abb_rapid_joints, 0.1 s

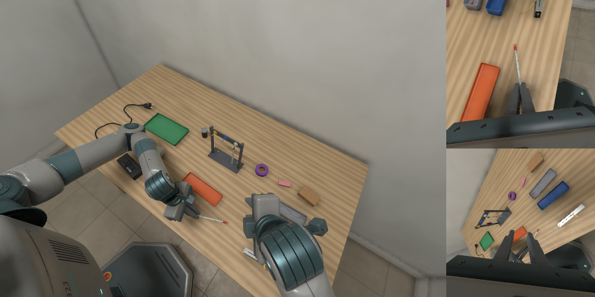R joints 76 49 -39 125 -85 98 113, 534 -192 280, 30 42 -85, -56 -65 -52, 36. L joints 63 21 -75 132 -122 96 44, 445 -27 16, 20 -29 -94, -83 -55 0, 6. Torso joints 620. Camera 355 -253 827, 40 39 -83, 72 -69 2
T_ROB_R: MoveAbsJ [76.2,48.6,-39.3,124.7,-85.2,98.5,112.7], vmax, fine, tool0;
T_ROB_R: g_MoveTo 35.9;
T_ROB_L: MoveAbsJ [62.6,21.4,-74.8,132.1,-122.4,95.5,44.2], vmax, fine, tool0;
T_ROB_L: g_MoveTo 5.6;
Set_torso [619.9];

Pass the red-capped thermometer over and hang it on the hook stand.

T_ROB_R: MoveAbsJ [76.3,48.4,-39.6,124.7,-85.2,98.6,113.5], vmax, fine, tool0;
T_ROB_L: MoveAbsJ [63.0,21.3,-74.5,132.1,-121.8,95.8,44.3], vmax, fine, tool0;
T_ROB_L: g_MoveTo 0.0;
